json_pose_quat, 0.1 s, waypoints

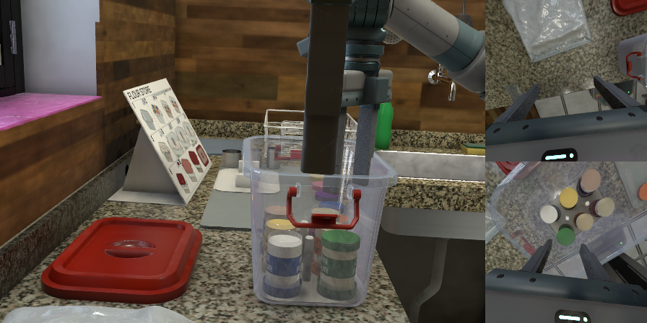R 432 223 190, 0 0 -100, -60 -80 0, 66. L 480 556 310, 0 0 -100, 0 -100 0, 128. Base. Camera 485 1005 392, 13 -96 -23, -99 -14 4
{"right": {"position": [0.432, 0.223, 0.190], "rotation": [0.000, 0.949, -0.315, 0.001], "gripper": 0.066}, "left": {"position": [0.480, 0.556, 0.310], "rotation": [0.001, 1.000, 0.000, -0.001], "gripper": 0.128}, "base": [0.000, 0.000, 0.000]}

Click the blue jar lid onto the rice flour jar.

{"right": {"position": [0.432, 0.214, 0.226], "rotation": [0.002, 0.949, -0.314, 0.001]}, "left": {"position": [0.481, 0.556, 0.310], "rotation": [0.001, 1.000, 0.001, 0.000]}, "base": [0.000, -0.001, 0.000]}
